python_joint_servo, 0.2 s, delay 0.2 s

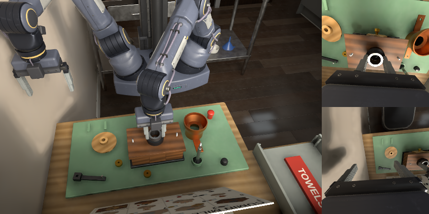R joints 0 8 -15 80 -17 87 -14, 412 -393 277, 0 0 -100, 0 100 0, 110. L joints -45 59 -19 62 0 72 34, 512 -96 116, 0 1 -100, 0 100 1, 43. Torso joints 513. Base. Camera 977 -151 758, -67 11 -74, 17 99 0
right.servo_j([-0.005, 0.142, -0.257, 1.402, -0.303, 1.516, -0.244])
right.gripper.move(0.110)
left.servo_j([-0.791, 1.029, -0.337, 1.085, -0.008, 1.255, 0.589])
left.gripper.move(0.043)
torso.move(0.513)
base.move(0.000, 0.000, 0.000)

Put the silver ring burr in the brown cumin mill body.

left.servo_j([-0.795, 1.023, -0.338, 1.100, -0.009, 1.240, 0.591])
left.gripper.move(0.058)
